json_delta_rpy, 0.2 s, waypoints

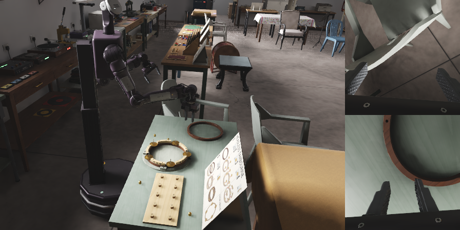R 547 -294 105, 0 0 -100, 76 -65 0, 38. L 399 319 195, 46 13 -88, -78 -41 -47, 110. Base. Camera 62 -1893 973, 20 87 -45, 98 -21 3

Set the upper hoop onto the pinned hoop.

{"right": {"position": {"x": 16.1, "y": 43.2, "z": -13.9}, "rotation": {"roll": 0.0, "pitch": 0.1, "yaw": 1.5}}, "left": {"position": {"x": 0.0, "y": 0.0, "z": -0.1}}, "base": {"forward": 0.0, "left": -0.2, "turn_left": 0.0}}
